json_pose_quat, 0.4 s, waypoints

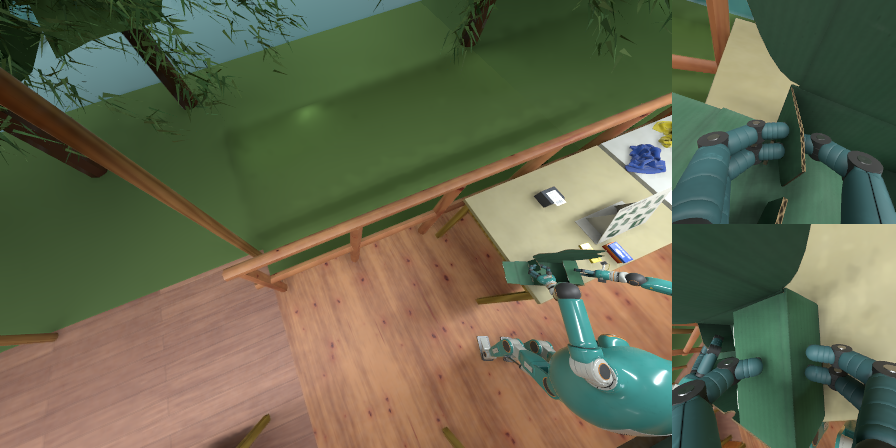R 558 -120 69, 33 55 -77, -2 -81 -59, 41, tips 0 -29 129, 12 29 131, -12 28 131. L 592 97 40, 88 8 -46, 20 -95 23, 0, tips 0 12 130, 12 -4 130, -12 -6 129. Base. Camera 213 1305 1616, 38 8 -92, 5 -100 -7
{"right": {"position": [0.558, -0.120, 0.069], "rotation": [0.302, -0.938, 0.059, -0.156], "gripper": 0.041, "thumb": [0.000, -0.029, 0.129], "index": [0.012, 0.029, 0.131], "middle": [-0.012, 0.028, 0.131]}, "left": {"position": [0.592, 0.097, 0.040], "rotation": [0.044, 0.842, 0.149, 0.517], "gripper": 0.000, "thumb": [0.000, 0.012, 0.130], "index": [0.012, -0.004, 0.130], "middle": [-0.012, -0.006, 0.129]}, "base": [0.000, 0.000, 0.000]}

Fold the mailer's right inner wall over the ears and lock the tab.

{"right": {"position": [0.559, -0.116, 0.056], "rotation": [0.146, -0.976, 0.032, -0.160], "gripper": 0.042, "thumb": [0.000, -0.031, 0.130], "index": [0.012, 0.029, 0.130]}, "left": {"position": [0.593, 0.100, 0.027], "rotation": [0.047, 0.815, 0.151, 0.557], "thumb": [0.000, 0.000, 0.122], "index": [0.012, 0.004, 0.125], "middle": [-0.012, 0.005, 0.124]}}
